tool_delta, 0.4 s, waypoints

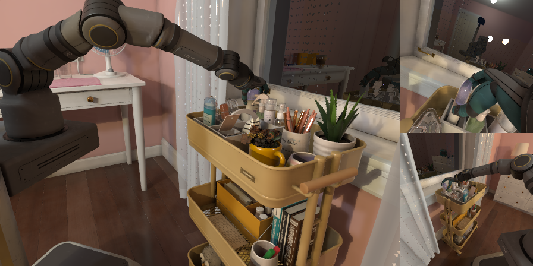R 181 189 850, 9 84 53, 90 -30 32, 42, tips 12 10 105, 18 65 105, 3 63 106. Camera 1009, 0 35 94, 100 0 0

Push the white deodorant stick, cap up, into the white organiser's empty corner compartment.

R499499502500500500485t502516498i499491499m500494499
